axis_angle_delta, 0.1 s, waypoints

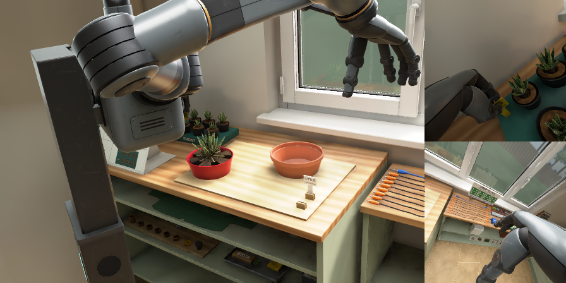R 382 -448 1290, 0 0 -100, 100 0 0, 96, tips 17 -13 122, 29 106 123, 6 107 125, -18 107 121. L 461 780 887, 11 0 -99, -92 -38 -10, 0, tips 16 -38 123, 24 -53 124, 6 -51 125, -14 -43 56. Base. Camera -189 -998 1520, 37 84 -39, 89 -44 -10

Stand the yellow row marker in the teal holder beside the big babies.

right position: 0.1 -0.1 0.0; rotation: 0.05 0.56 -0.83 0.3; thumb: 0.0 0.0 0.0; index: 0.0 0.0 0.0; middle: 0.0 0.0 0.0; ring: 0.0 0.0 0.0
left position: 0.0 -0.1 -0.4; rotation: 0.20 0.97 -0.15 0.2; thumb: 0.3 -2.0 -0.8; index: -0.1 1.0 -0.4; middle: 0.0 0.9 -0.5; ring: 0.0 0.0 0.0
base: 0.0 0.0 0.0
